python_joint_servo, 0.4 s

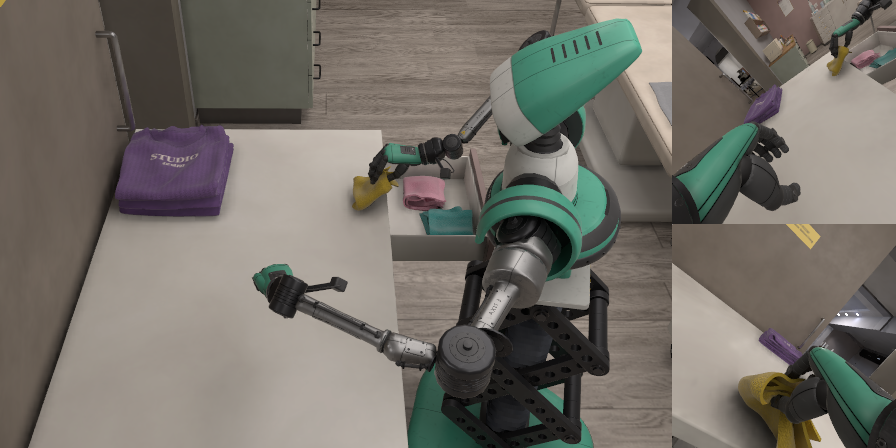R joints 24 93 -62 135 -49 -37 122, 427 -250 879, 56 15 -81, 78 22 58, 5, tips 16 31 125, 22 52 126, 9 52 126, -12 45 120, -27 48 110. L joints 59 78 -52 96 122 -59 -55, 504 313 975, 11 -19 -98, -49 84 -22, 47, tips 15 -16 124, 21 -77 125, 4 -78 125, -13 -78 122, -28 -80 109. Torso joints 253. Base. Camera 134 1310 2139, 19 -72 -67, -97 -26 1
right.servo_j([0.412, 1.631, -1.087, 2.356, -0.850, -0.643, 2.122])
right.gripper.move(0.005)
right.move_thumb(0.016, 0.031, 0.125)
right.move_index(0.022, 0.052, 0.126)
right.move_middle(0.009, 0.052, 0.126)
right.move_ring(-0.012, 0.045, 0.120)
right.move_little(-0.027, 0.048, 0.110)
left.servo_j([1.030, 1.364, -0.906, 1.673, 2.122, -1.022, -0.964])
left.gripper.move(0.047)
left.move_thumb(0.015, -0.016, 0.124)
left.move_index(0.021, -0.077, 0.125)
left.move_middle(0.004, -0.078, 0.125)
left.move_ring(-0.013, -0.078, 0.122)
left.move_little(-0.028, -0.080, 0.109)
torso.move(0.253)
base.move(0.000, 0.000, 0.000)

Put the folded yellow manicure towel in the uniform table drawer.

right.servo_j([0.486, 1.605, -0.889, 2.334, -0.039, -0.486, 1.481])
right.gripper.move(0.000)
right.move_thumb(0.020, 0.077, 0.102)
right.move_index(0.019, 0.026, 0.113)
right.move_middle(0.005, 0.038, 0.118)
right.move_ring(-0.011, 0.042, 0.119)
left.move_index(0.021, -0.078, 0.125)
left.move_ring(-0.013, -0.078, 0.121)
left.move_little(-0.028, -0.081, 0.110)
